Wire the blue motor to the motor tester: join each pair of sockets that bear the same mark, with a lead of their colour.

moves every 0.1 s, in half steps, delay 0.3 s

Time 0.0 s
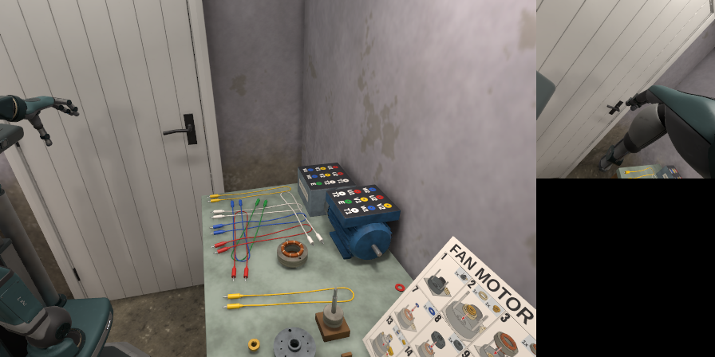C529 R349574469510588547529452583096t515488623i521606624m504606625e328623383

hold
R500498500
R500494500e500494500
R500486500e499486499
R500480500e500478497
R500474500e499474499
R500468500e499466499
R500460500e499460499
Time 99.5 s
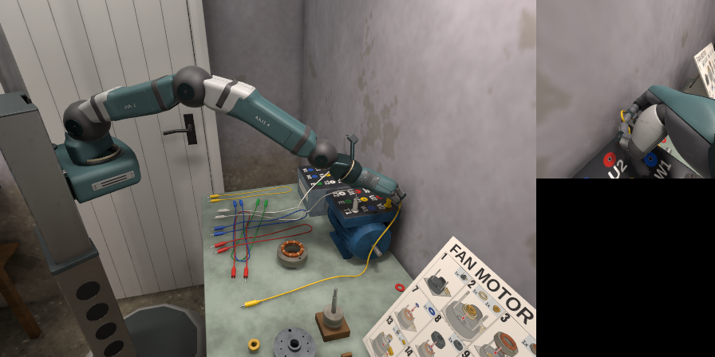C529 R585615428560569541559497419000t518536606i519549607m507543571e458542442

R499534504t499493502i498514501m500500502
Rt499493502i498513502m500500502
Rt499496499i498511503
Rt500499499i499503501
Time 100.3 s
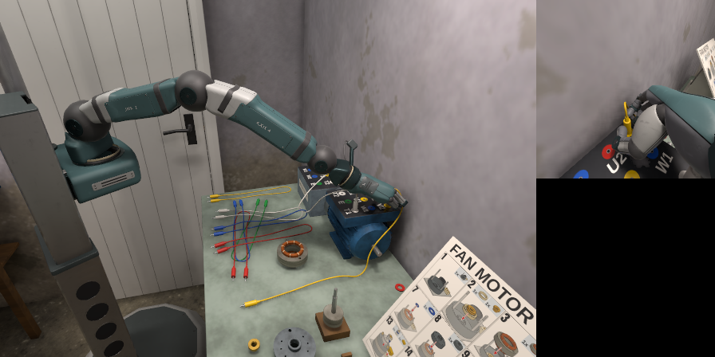C529 R585620429559569542559498420010t518529606i517565608m507543574e459545442

R497484500
R492470494
R476452485500502500500
R460444477497502503500
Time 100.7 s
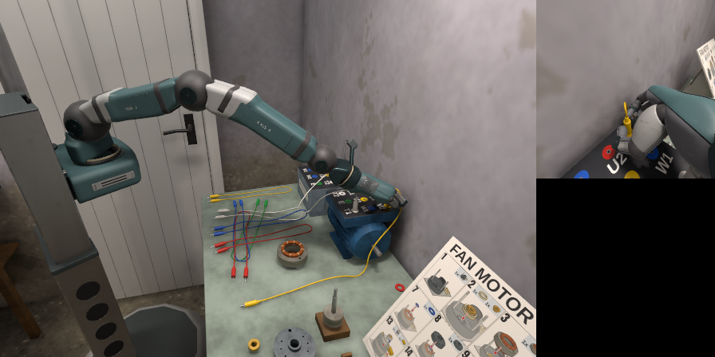C529 R585618429559569542559498420009t518529606i518564608m507543574e458544442

R450452479489496511500
R450470487482488518500
R458486497479482521500
R465496504479480524500
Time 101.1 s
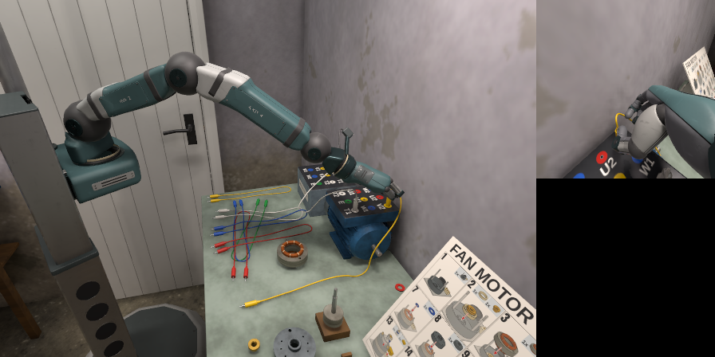C529 R576607424555574539561497421009t518529606i518564608m507543574e453530441

R469498506479478524500
R469500506479476524500
R469500509480476523500
R469500509480476523500
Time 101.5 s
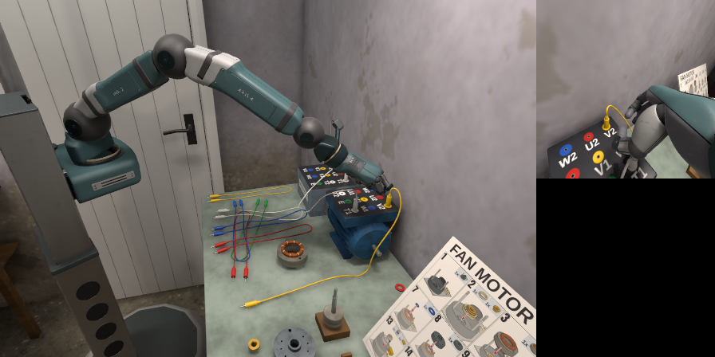C529 R568607424538586533571496429009t518529606i518564608m507543574e449523442

R470500507480474523500
R469500506483474523500
R467502507483474523500
R469500509484472521500
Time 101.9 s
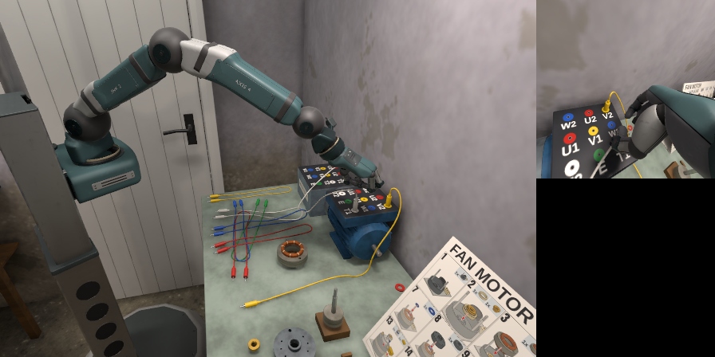C529 R561607426518595525583499444009t518529606i518564608m507543574e448520442

R469500509484472521500
R469502506487472521500
R469504506487470521500
R469508509487470521500
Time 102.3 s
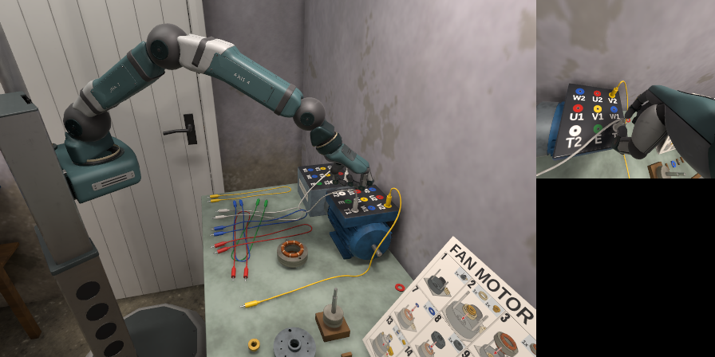C529 R552608427496599513593509464009t518529606i518564608m507543574e447519443

R469512509489470520500
R467514507489470520500
R467516507490468521500
R467518507492468520500
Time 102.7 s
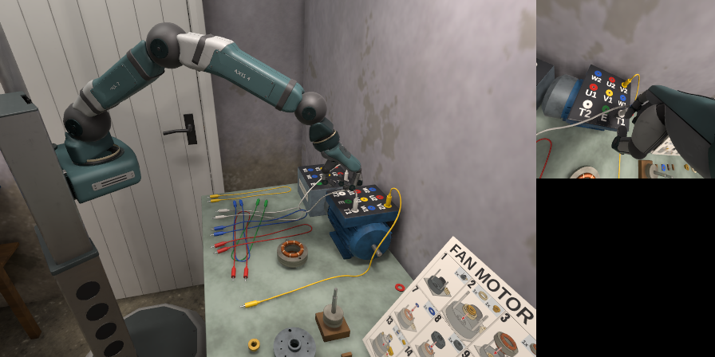C529 R546609428481598503596519482009t518529606i518564608m507543574e447519443

R469518509492468520500
R467516507493468518500
R467516507494468520500
R467518507496468518500
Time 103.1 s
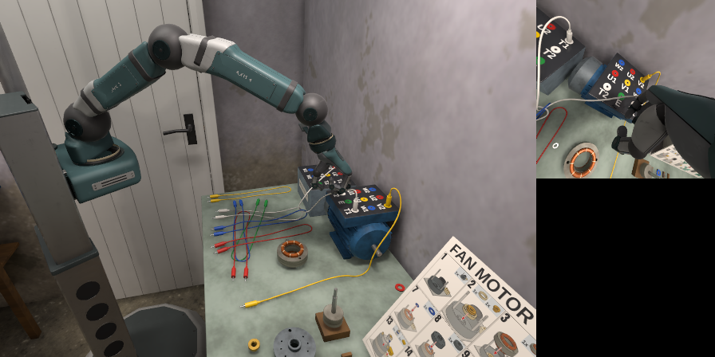C529 R537613429467594489594534506009t518529606i518564608m507543574e448520444

R467518507496466518500
R470516507497470517500
R482508504499484510500
hold
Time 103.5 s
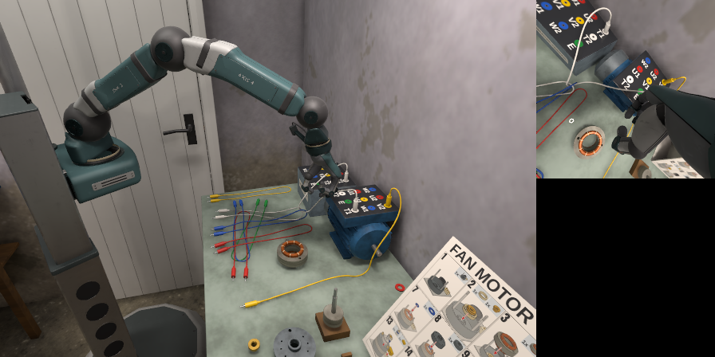C529 R531616430459589478586545524009t518529606i518564608m507543574e449521445

hold
R500500500500500500500
R497504500500496503500
R483510503500484508500
R472516506500472514500
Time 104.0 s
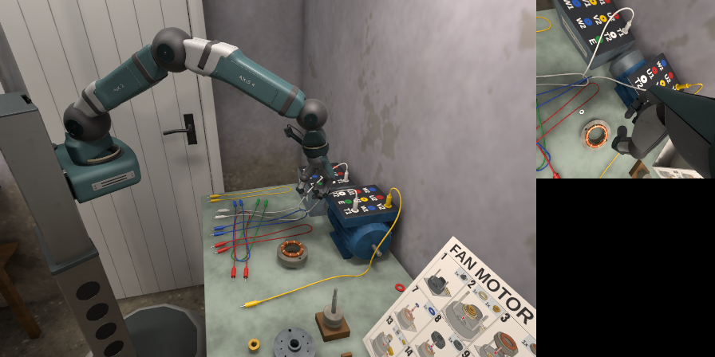C529 R528617430457587474582549530009t518529606i518564608m507543574e449521445

R466520509500466517500
R466522509500466517500
R465524507501466518500
R466524506503466517500
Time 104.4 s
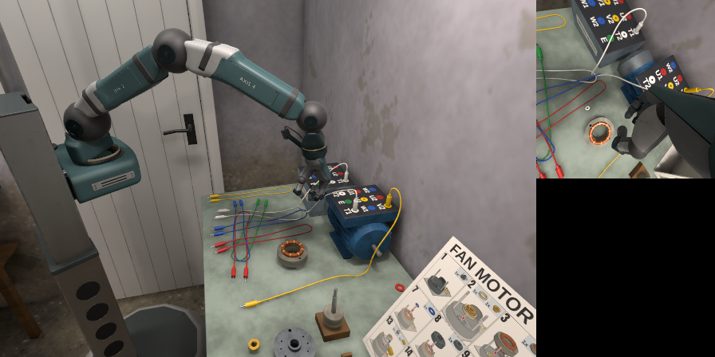C529 R523620431455583466571556543009t518529606i518564608m507543574e450522446

R466524506503466517500
R465522507506466517500
R463522506506466517500
R463522506506466517500
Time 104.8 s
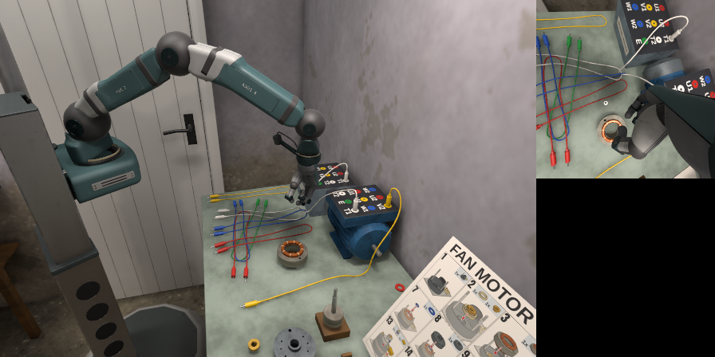C529 R517625432455578457553562558009t518529606i518564608m507543574e451524446

R465522504509466517500
R465522504509468517500
R465522507509468517500
R465522507510468516500
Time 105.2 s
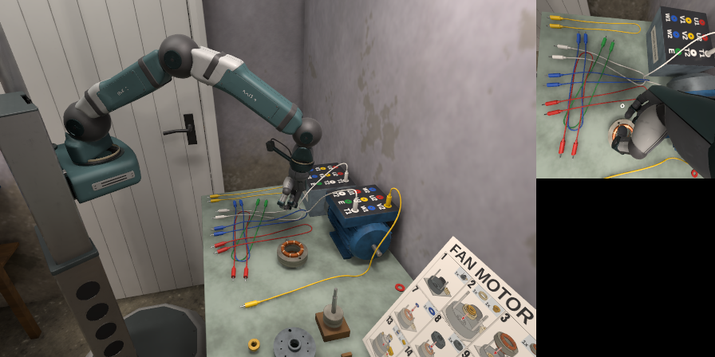C529 R509629433458575449528564571009t518529606i518564608m507543574e452526447

R463522506511468517500
R463522503513468516500
R463522503513468516500
R463522506514468517500
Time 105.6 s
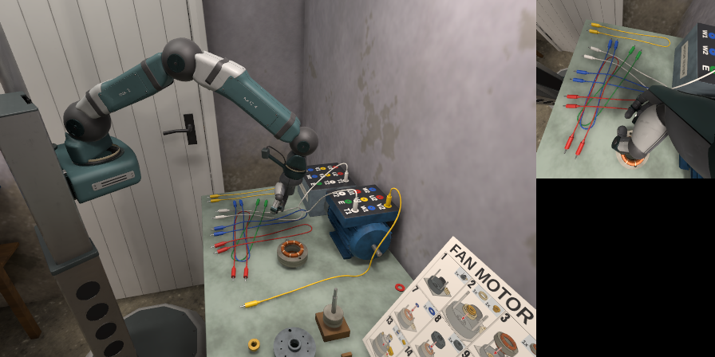C529 R501635434462574444499560580009t518529606i518564608m507543574e453528448

R465522504516468516500
R463522503516470516500
R463522503517470517500
R465520504517472517500
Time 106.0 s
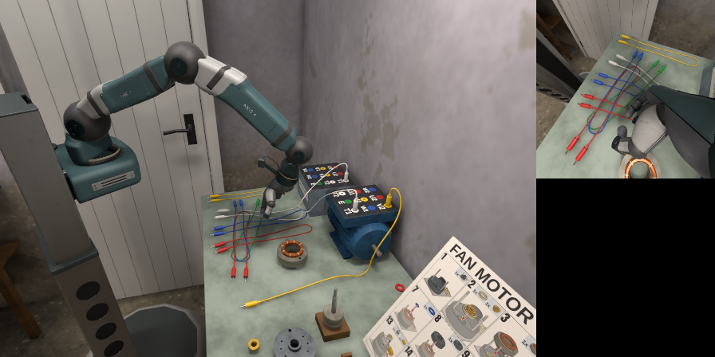C529 R493640435467576444473549583009t518529606i518564608m507543574e454530448

R465522504518472516500
R462522504521472516500
R463522503521472516500
R465522501523474517500
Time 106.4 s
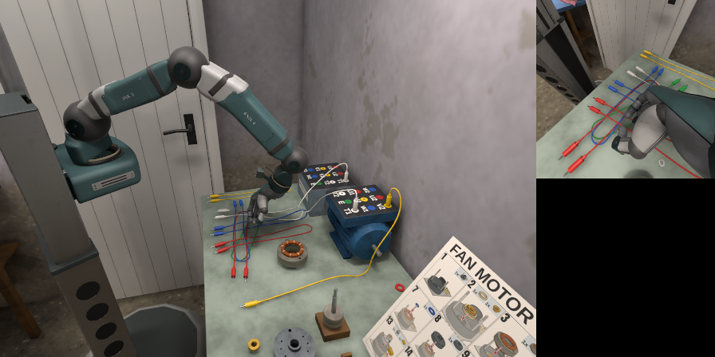C529 R486644436470580448450534580009t518529606i518564608m507543574e455533448

R462522502523476517500
R462522502524476515500
R465522501525476514500
R466520503525478514500
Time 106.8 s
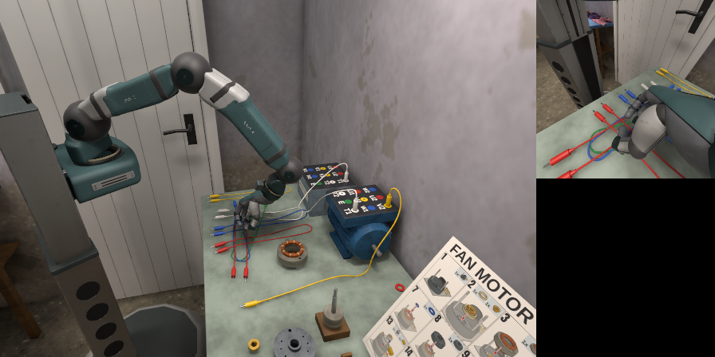C529 R479649436470584454434516573009t518529606i518564608m507543574e457537448

R473516501520484511500
R482512501513490507500
R490506501507494504500
hold
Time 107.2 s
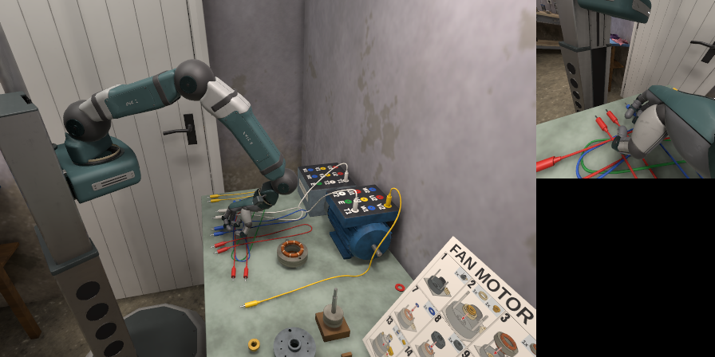C529 R471653437468588465421496562009t518529606i518564608m507543574e458540447

hold
R496504490501502499500i500501500
R491510477506502494500
R486516463510502493500
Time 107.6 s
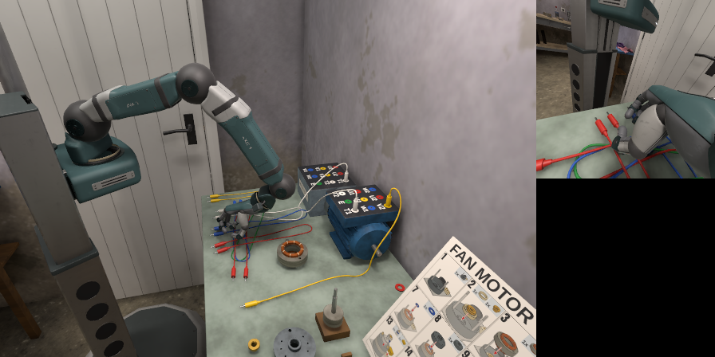C529 R469655438467589468419491558009t518529606i518564608m507543574e458541447

R484520459511502491500t500499500
R487524468508502494500
R493526484504502496500
R499524496
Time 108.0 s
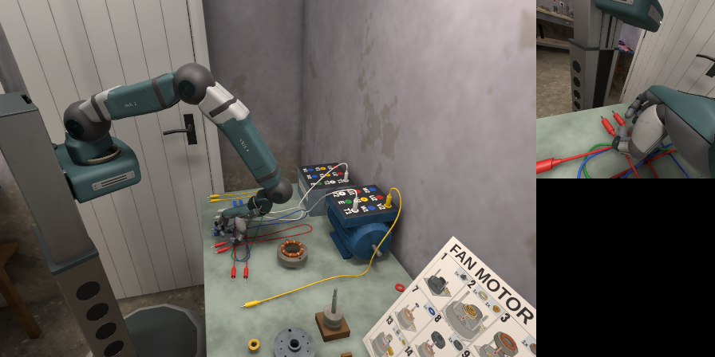C529 R467657432470591473420491559010t518530606i518565608m507543574e457541441

R500516500
hold
hold
hold
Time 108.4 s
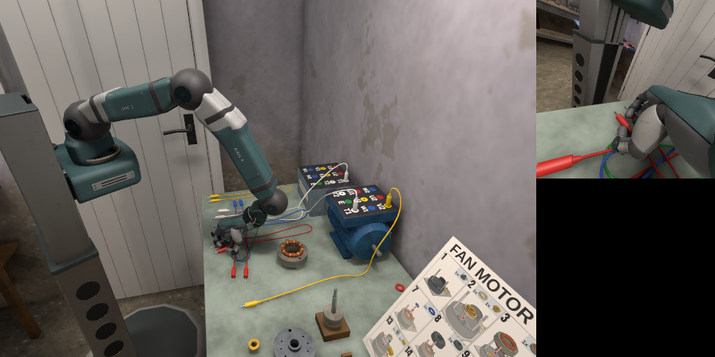C529 R466662429472593476420491560010t518529606i518565608m507543574e457544438

hold
hold
Rt500505500i500496500
R499506501
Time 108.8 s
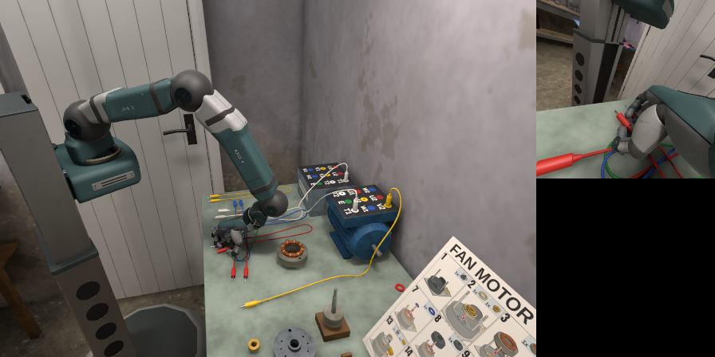C529 R466662429472593476420491560010t518529606i518565607m507543574e457544438

Ri500496501
Ri500496501
Rt500502500i500501501
Rt500499500i500499500
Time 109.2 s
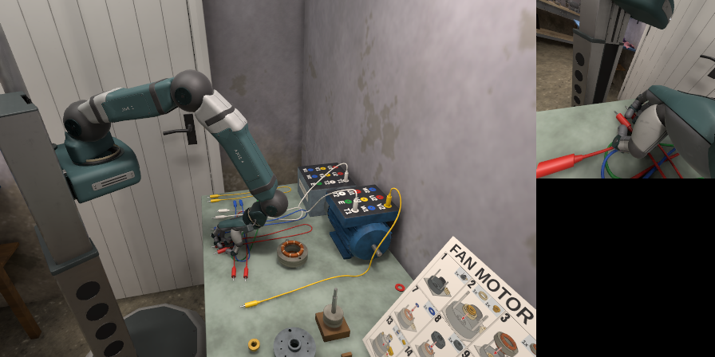C529 R466662428472593476420491560004t518533607i518561607m507543574e457544438

Rt500503498i501495498m500500499
Rt501508495i502490495m500500497
Rt501512494i502488494
Rm500500497
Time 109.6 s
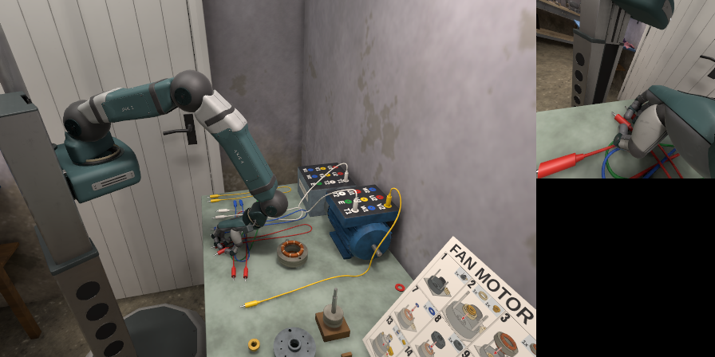C529 R466662428472593476420491560004t518533607i518560607m507543574e457544438

Rt501512494i501490495m500500497
Ri502489495m500500497
Rt501513493m500500497
Ri501488494m500500497
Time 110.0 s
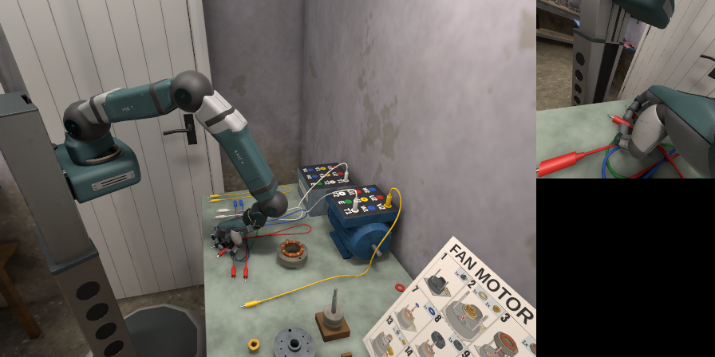C529 R466663429472593476420491560001t518535606i519557607m507544570e457544438

Rt501510495i497491495m500500497
Rt501506497i495495497m500500497
Rt501507497i496493496
Rt501506497i500494497m500501498
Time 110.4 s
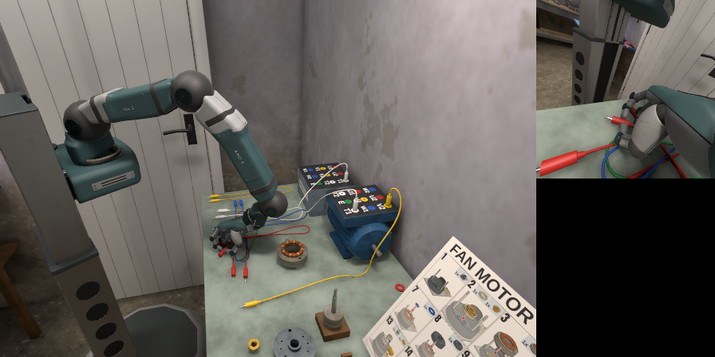C529 R466663429472593476420492560000t517535606i525556608m507544566e457544438

Ri501493496
Rt501508496i502492496m500501499
Rt501506497i501494497
hold
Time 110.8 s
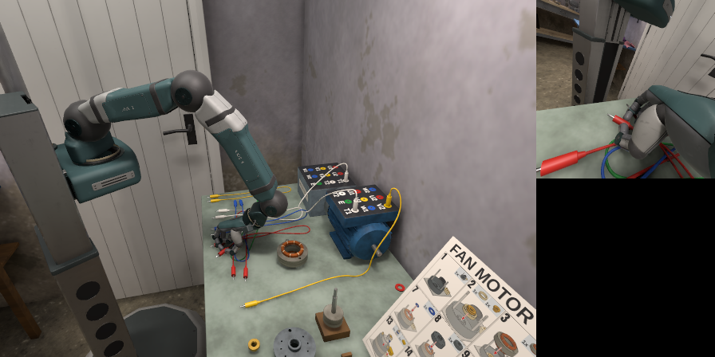C529 R466663429472593476420492560001t517535606i518557608m507544563e457544438

hold
hold
hold
hold
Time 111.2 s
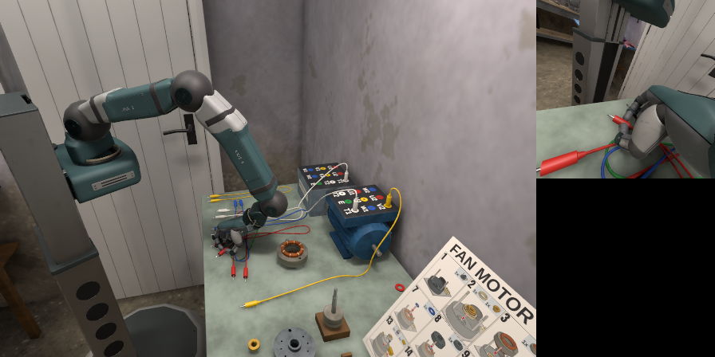C529 R466663429472593476420492560001t518535606i518557608m507545563e457544438

hold
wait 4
R501480501499500499500
R504460501496502493500
R511452503489506483500
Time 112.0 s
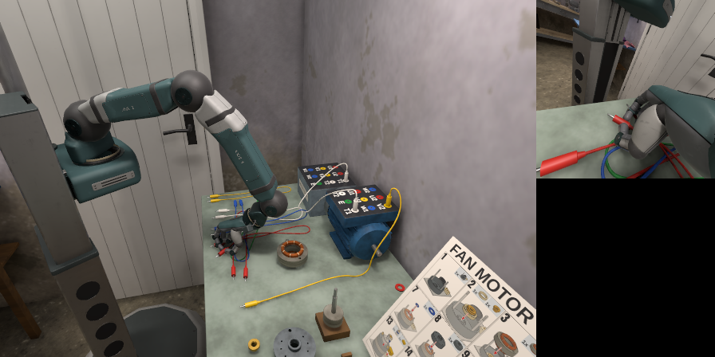C529 R466663429472593476420492560001t518535606i518557608m507545563e457544438

R518456504482510476500
R521464504480514472500
R523472506482514470500
R524476504484514470500
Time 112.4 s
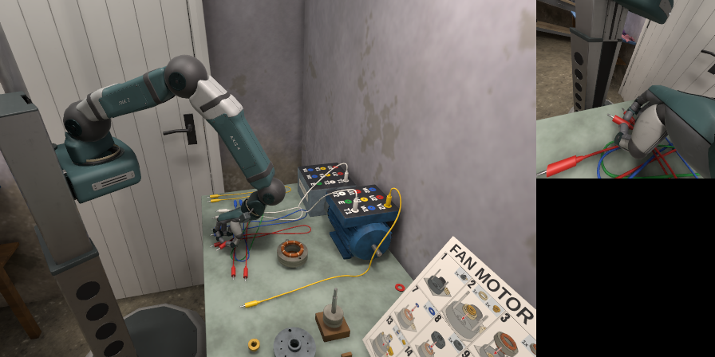C529 R468654429482593469423505563001t518535606i518557608m507545563e454532441

R528476503486514469500
R534474506486516469500
R538472507487516468500
R541472504489516466500
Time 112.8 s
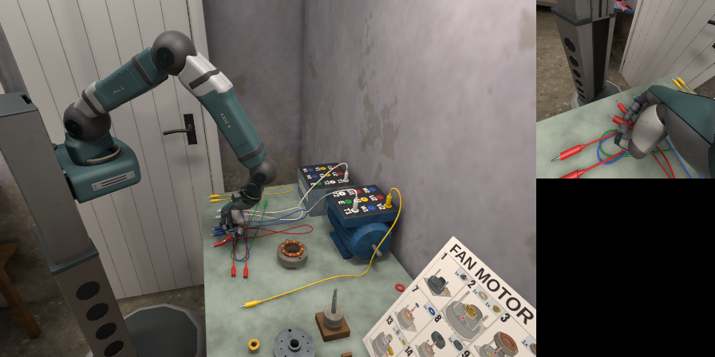C529 R476648430500590457436533569001t518535606i518557608m507545563e448520444

R544472504490516467500
R547472504491518469500
R548472506493518467500
R551470506494516466500
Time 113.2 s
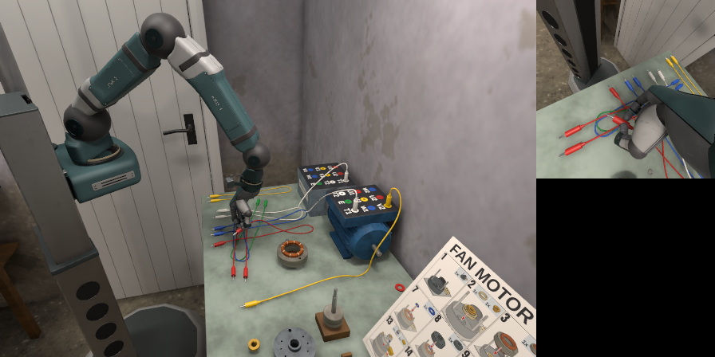C529 R485642431516584449455552572001t518535606i518557608m507545563e442512447

R554468506496516465500
R557470506497518466500
R558470507500518466500
R561468507500516466500
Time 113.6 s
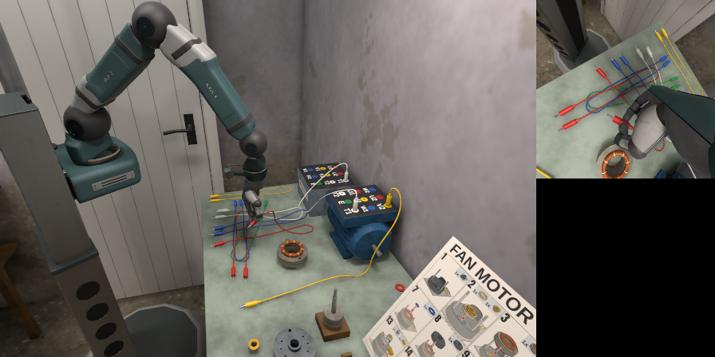C529 R495636432527578443476563574001t518535606i518557608m507545563e438507449

R562468508501516465500t501507496i502493496
R565468508503516466500t500506497
R566468510506516466500t500507497i501493496
R568466508506516466500
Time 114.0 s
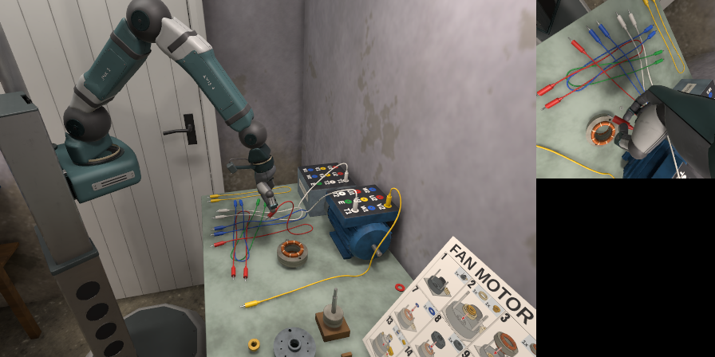C529 R511628433539568438505565576001t518535606i519557608m507545563e436504450

R568466508507514465500t501508496i501492496
R571466508507514465500t502509495i502491495
R571468508510514465500t502511494i502490494
R572466510510512465500t502512493i502489493
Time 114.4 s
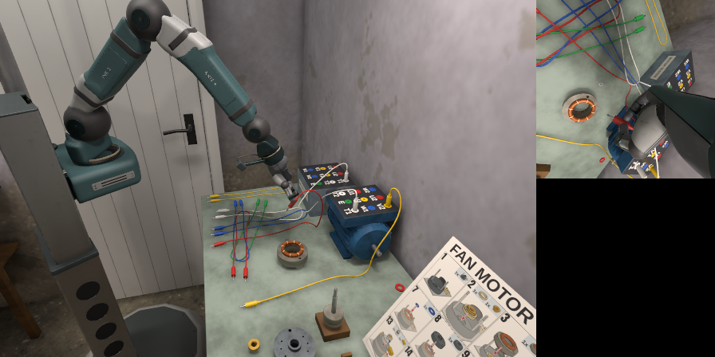C529 R524621434547561436527559576001t517535607i518557608m507545563e436505452

R575466510511512466500t501513493i502488493
R576470508513512465500t502514492i502487492
R576474508513510465500
R578482510514510466500
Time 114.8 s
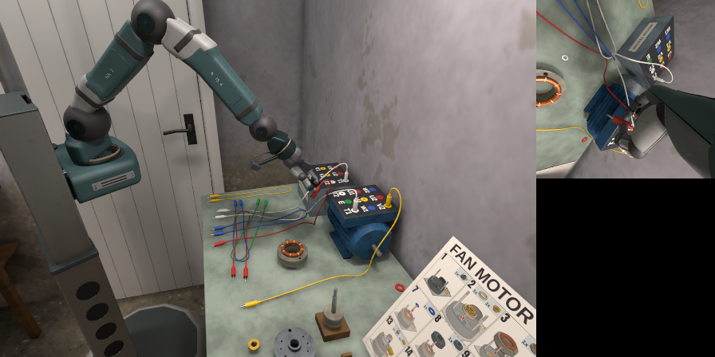C529 R540614436554553435548544576001t518535606i521557608m507545563e439507452

R581488510514508466500
R581494510514508466500
R581498510515506467500
R579500511515504467500
